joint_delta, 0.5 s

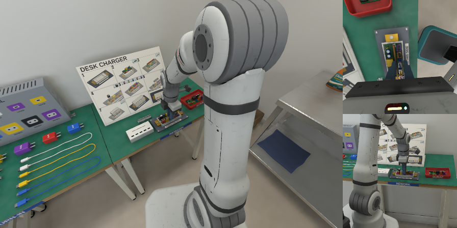R joints -9 14 122 0 43 -104, 479 65 847, 3 0 -100, -92 -39 -2, 19. Torso joints 360. Camera 2 138 1390, 66 -11 -74, -16 -99 0

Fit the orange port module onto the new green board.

R533494464502542465500
